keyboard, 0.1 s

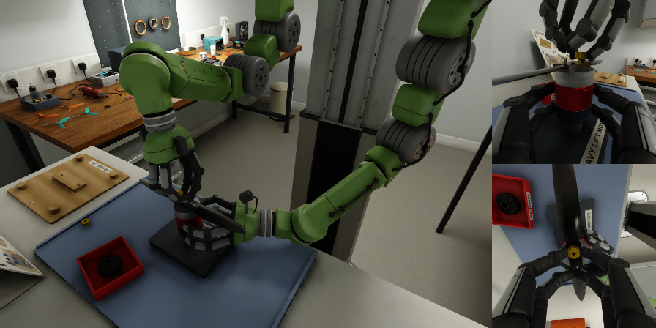R -132 388 465, 16 98 -12, 63 0 77, 13, tips 18 -15 146, 18 15 146, -18 5 143, -18 -6 143. L -121 464 464, -100 0 5, 5 0 100, 49, tips 18 32 146, 18 -33 146, -18 -34 146, -18 33 146. Base. Camera 549, 0 56 83, 100 0 0

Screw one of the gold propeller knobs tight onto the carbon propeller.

R> a2 s2 e12 x13 L> x15
